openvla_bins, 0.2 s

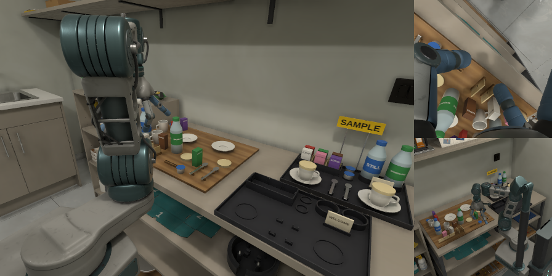R -227 -44 711, -3 92 39, -77 -27 58, 48, tips 0 -33 157, 124 0 138, 0 34 158, -124 0 138. Base. Camera 1319, 3 -92 -39

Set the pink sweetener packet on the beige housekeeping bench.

128 128 128 128 128 128 76 128 128 128 128 128 128 128 128 128 128 128 128 171 127 113
